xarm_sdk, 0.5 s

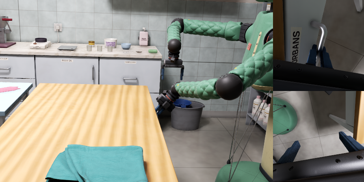R 616 -97 881, 0 0 -100, 100 1 0, 110. L 742 100 703, 63 -1 -77, -77 1 -63, 12. Base. Camera 996 1898 1375, -7 -96 -28, -100 7 4
right.set_servo_cartesian([615.9, -97.0, 881.5, 180.0, -0.1, 90.4])
right.set_gripper_position(850)
left.set_servo_cartesian([742.3, 100.4, 702.7, -140.6, -0.3, -90.7])
left.set_gripper_position(91)
base.move(0.0, 0.0, 0.0)

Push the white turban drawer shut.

right.set_servo_cartesian([617.0, -97.1, 880.6, 180.0, -0.1, 90.4])
left.set_servo_cartesian([744.5, 100.7, 703.4, -140.1, 0.0, -91.1])
left.set_gripper_position(222)
base.move(0.1, 0.0, 0.0)
